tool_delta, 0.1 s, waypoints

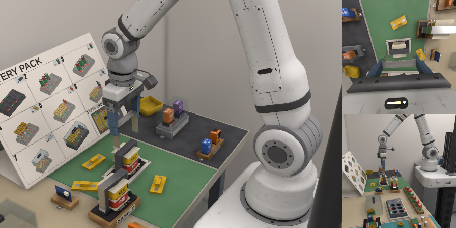R -108 659 998, 1 100 0, -51 0 -86, 84. Base. Camera 820, 1 54 84, 100 -2 0

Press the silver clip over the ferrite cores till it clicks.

R500501511500500500490 B500500500
